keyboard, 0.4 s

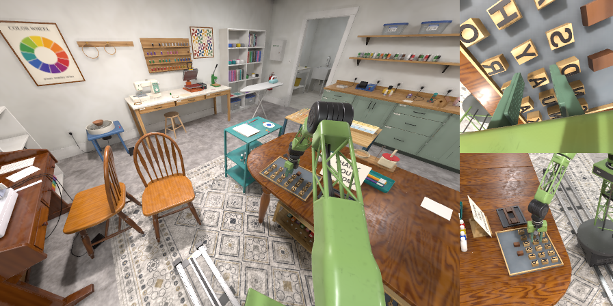R 448 825 846, 1 100 0, 81 0 58, 42. Base. Camera 878, 0 59 81, 100 0 0

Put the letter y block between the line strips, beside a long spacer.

> a22 f11 w14 q11
